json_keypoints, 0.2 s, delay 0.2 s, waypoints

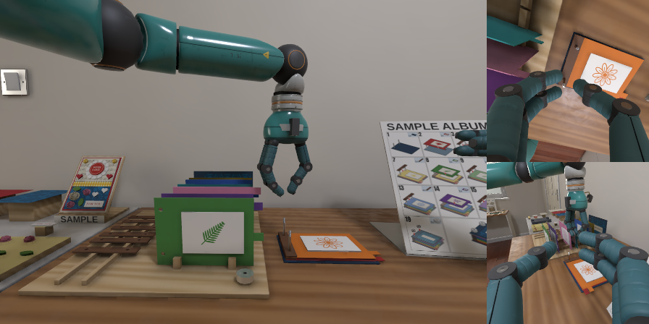R 632 -17 212, -21 98 0, 98 21 0, 26, tips 0 -22 145, 12 21 146, -12 21 147. L 604 260 126, 2 2 -100, 76 -64 0, 12, tips 0 15 146, 12 -14 146, -12 -15 147. Base. Head 36 4. Camera 172 53 212, 81 58 -8, 58 -81 0
{"right": {"points": [657.5, -133.8, 212.1, 609.9, -21.4, 212.4, 654.5, -11.7, 212.5], "thumb": [0.0, -22.0, 145.4], "index": [11.5, 20.7, 146.1], "middle": [-11.5, 20.9, 146.6]}, "left": {"points": [602.2, 257.3, 246.2, 616.9, 249.7, 126.2, 592.1, 270.6, 126.2], "thumb": [0.0, 15.0, 145.6], "index": [11.5, -14.5, 146.2], "middle": [-11.5, -14.5, 146.9]}, "base": [0.0, 0.0, 0.000], "head": [0.620, 0.077]}

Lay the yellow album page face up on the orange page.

{"right": {"points": [656.7, -133.4, 211.9, 609.0, -21.0, 212.9, 653.8, -11.3, 212.9], "thumb": [0.0, -21.6, 145.6], "index": [11.5, 20.8, 146.0], "middle": [-11.5, 21.0, 146.6]}, "left": {"points": [603.8, 289.3, 276.5, 620.0, 285.0, 156.6, 590.0, 297.7, 156.5], "thumb": [0.0, 15.9, 145.6], "index": [11.5, -14.6, 146.2], "middle": [-11.5, -14.5, 146.6]}, "base": [0.0, -0.2, 0.000]}
